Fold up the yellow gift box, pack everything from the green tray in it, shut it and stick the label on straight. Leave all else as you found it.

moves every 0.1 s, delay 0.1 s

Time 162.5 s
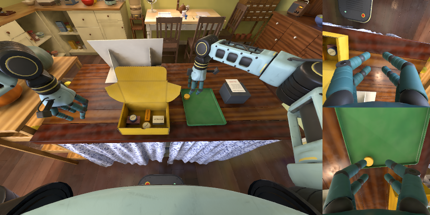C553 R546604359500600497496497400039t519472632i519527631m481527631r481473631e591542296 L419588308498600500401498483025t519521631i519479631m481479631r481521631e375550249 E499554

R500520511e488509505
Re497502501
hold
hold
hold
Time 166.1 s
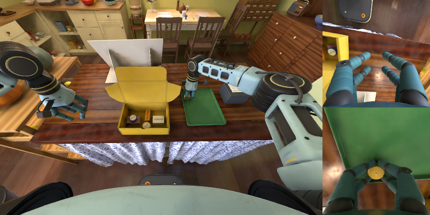C553 R544625365501600500496500400002t519492629i519511630m481517631r481483631e582553300 L419588308498600500401498483025t519521631i519479631m481479631r481521631e375550249 E499554

Ri500491496m500486495
Rt499504499i500491496
Rm500485494r500514494
Rt500505498i500491496r500515494
R500498499m500484494
R500489499i500490496
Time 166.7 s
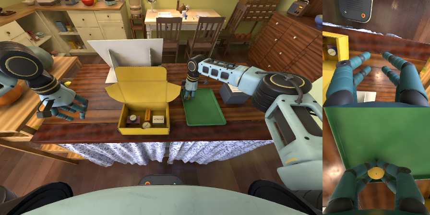C553 R544625365501600500496500400000t519493629i519508629m481516631r481484631e582553300 L419588308498600500401498483025t519521631i519479631m481479631r481521631e375550249 E499554

R500476499t499505497i500490495m500484493r500516493
R501458498t499506497m500483493
R502445493i500490495r500517493e508473497
R505444477t499507497i500488494m500481492r500518492e522471490
R509452458r500519492
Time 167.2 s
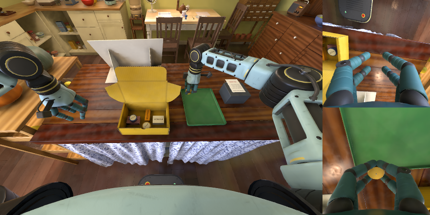C553 R544610363501600500496500400000t519494629i519508629m481516631r481484631e585547300 L419588308498600500401498483025t519521631i519479631m481479631r481521631e375550248 E499554

R511467438
R508481423499499500500
R498490416e540493470
R484494417e526494478
R462498431498499500500e501494498
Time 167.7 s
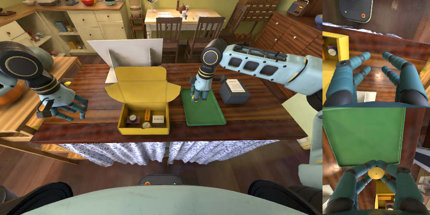C553 R545598335501600502497502400000t519494629i519508629m481516631r481484631e603540288 L418588308498600500401498483025t519521631i519479631m481479631r481521631e375550249 E499554

R443501450e476495518
R427504474498498500500e451495534
R418506493e434497539
R414506503e424501536
R418506506499499501500e425503527
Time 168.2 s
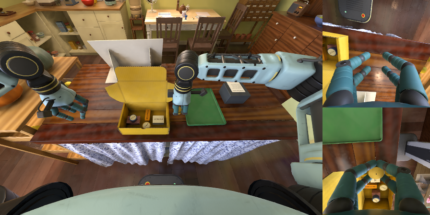C553 R518599321502600500499500400000t519494629i519508629m481516631r481484631e593537295 L419588309498600500401498483025t519521631i519479631m481479631r481521631e375550249 E499554

R442504503
R470502500
hold
hold
hold
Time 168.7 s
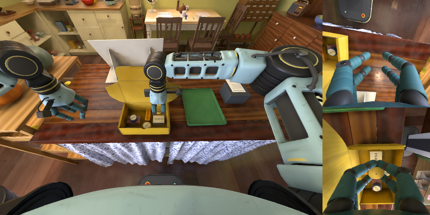C553 R499600322502600500499500400000t519494628i519508629m481516631r481484631e572538302 L419588308498600500401498483025t519521631i519479631m481479631r481521631e376550249 E499554

R500512500
R499526500
R500538499
R501542499
R502537499
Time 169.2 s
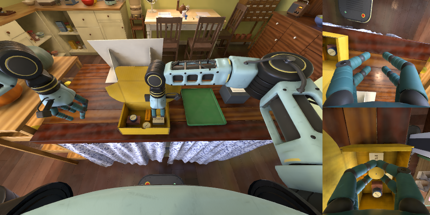C553 R499610322502600500499500400000t519494628i519508629m481516631r481484631e572541303 L419588308498600500401498483025t519521631i519479631m481479631r481521631e375550249 E499554

R502528499m500482492r500518492
R501516498t499501499i500494497m500487495r500513495
R501508498t499491502i500506501m500498499r500502499
Rt499484502i500514502m500506500r500495500
Rt500484502i500516502m500507500r500494500
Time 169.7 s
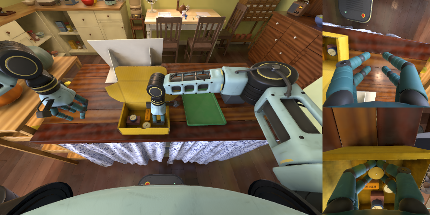C553 R499619322501600500499500400002t519490629i519509629m481517631r481482631e571547304 L419588308498600500401498483025t519521631i519479631m481479631r481521631e375550249 E499554

Rt500487501i500515502m500507500r500494500
Rt500495500i500507501m500504500
Rt500500501i500502500
R501497499t500502500i500499500m500499500r500500501e499496500
R501486499m500499500e499491500
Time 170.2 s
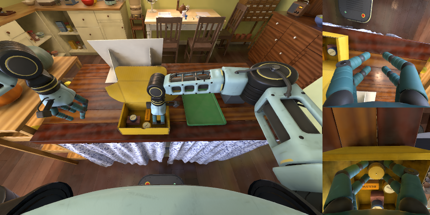C553 R499619322501600500499500400031t519476631i519524631m481523631r481476631e571547304 L419588308498600500401498483025t519521631i519479631m481479631r481521631e375550249 E499554

R501472499r500501500e501484499
R504455499500502500500
R509446498500505500500
R517454497500511500500
R527470495500518500500t500493500i500506500m500507500r500494500
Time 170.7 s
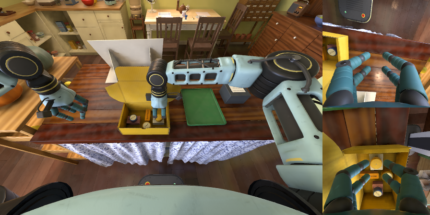C553 R501604322501600500496500400029t519478631i519523631m481522631r481477631e573540303 L419588308498600500401498483025t519521631i519479631m481479631r481521631e375550249 E499554

R545485493500529500500t500481500i500518500m500519500r500482500e539491487
R561493492500540500500t500481500i500520500m500520500r500480500e554493479
R572497490500547500500t500486500i500515500m500515500e561495471
R575499489500550500500r500492500
R575503490499551499500
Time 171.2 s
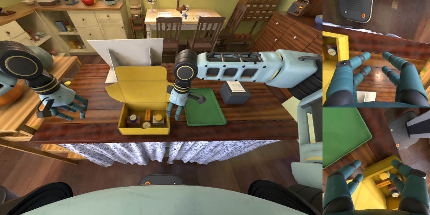C553 R523598319500600501447501415067t519458631i519541631m481541631r481459631e592536295 L419588308498600500401498483025t519521631i519479631m481479631r481521631e375550249 E499554

R574510491499551499500
R572519493500551499500
R569528494502549500500e542516452
R558540494508540501500
R543547494513529502500
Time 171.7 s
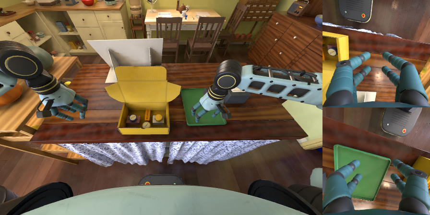C553 R554605316500600502403501475069t519457631i519542631m481543631r481457631e616540276 L419587309498600500401498483025t519521631i519479631m481479631r481521631e375550249 E499554

R524537495511517501500
hold
hold
hold
hold
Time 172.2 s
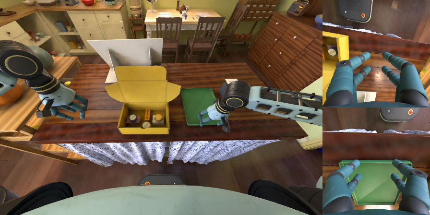C553 R562616316500599513400501496069t519457631i519543631m481543631r481457631e623546265 L419587309498600500401498483025t519521631i519479631m481479631r481521631e375550249 E499554

R501513498501501500500
R502525499
R501525506
R501515517501501500500
R502505529504501500500
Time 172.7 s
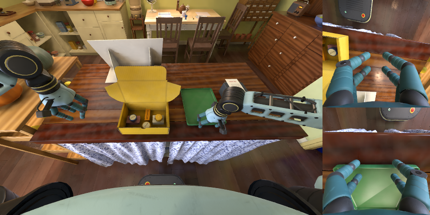C553 R562623317501599514400501497069t519457631i519543631m481543631r481457631e622548266 L419587309498600500401498483025t519521631i519479631m481479631r481521631e375550249 E499554

R504500539508500500500
R505499548511500501500e492498514
R506498553513500501500e491498515
R506498554513500501500e490497515
R506498554513500500500
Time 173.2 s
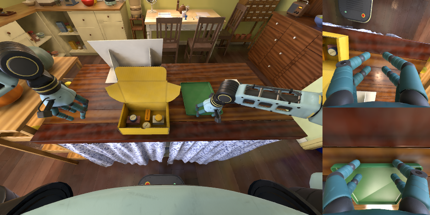C553 R564624337500597526400501497070t519457631i519543631m481543631r481457631e619548272 L419588309498600500401498483025t519521631i519479631m481479631r481521631e375551249 E499554

R506498554514500500500
R506497554514500500500 L500499499
R506498554514500501500
R506498554513499501500
R506498554512499500500
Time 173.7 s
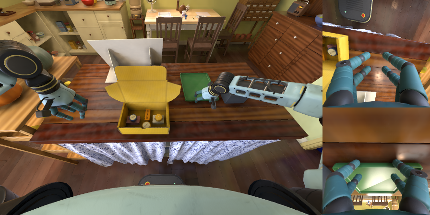C553 R567623361500590544400501497070t519457631i519543631m481543631r481457631e613548280 L419587309498600500401498483025t519521631i519479631m481479631r481521631e375550249 E499554

R506498554510500500500e478504522
R506498554509500500500
R505499551509500500500
R504499543
R504496532
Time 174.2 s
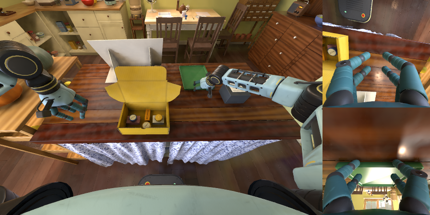C553 R569623385499583555400501496070t519457631i519543631m481543631r481457631e604551289 L419587309498600500401498483025t519521631i519479631m481479631r481521631e375550249 E499554

R503483509
R501469487
R499461468499501500500e524478481
R495461456496502501500t500506500i500494500m500494500r500506500e526477477
R490466445492503501500t500512500i500488500m500488500r500512500e522479479
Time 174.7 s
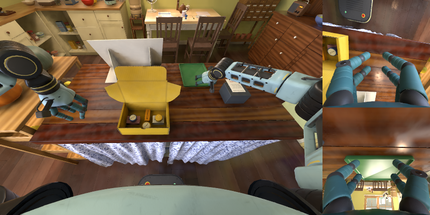C553 R570612384499583556400501497070t519457631i519543631m481543631r481457631e604549288 L419587308498600500401498483025t519521631i519479631m481479631r481521631e375550249 E499554

R485471438488504501500t500512500i500488500m500488500
R482474433486504501500t500512500i500488500m500488500r500512500
R481475430485504501500t500512500i500488500m500488500r500512500
R482475429485504501500t500501500i500498500m500498500r500503500
R482475429485505501500t500506499i500491498m500491498r500509498e509487485
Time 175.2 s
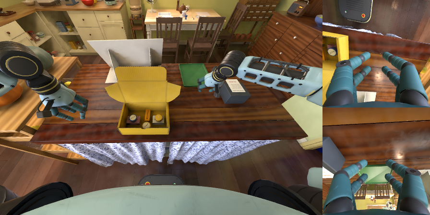C553 R563600357501590543400499503036t519475631i519527631m481527631r481473631e614542278 L419588308498600500401498483025t519521631i519479631m481479631r481521631e375550249 E499554

R480477430484505501500t500502500i500497500m500498500r500502500
R478479431483505501500t500507499i500491498m500491498r500509498
R476483433481505501500t500502501i500498501m500498501r500502501
R475486435480506501500t500504499i500495499m500494499r500506499
R474488437480506501500t500500501i500502501m500501501r500499501e491488508
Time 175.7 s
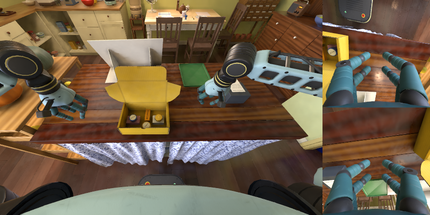C553 R553591327501598521401499511025t519479631i519520630m481520630r481480631e617537273 L418587309498600500401498483025t519521631i519479631m481479631r481521631e375550249 E499554

R475490442481506501500i500501500
R482493459486504500500i500501501m500502501
R491497478
R498499492496501500500
Rt500500499
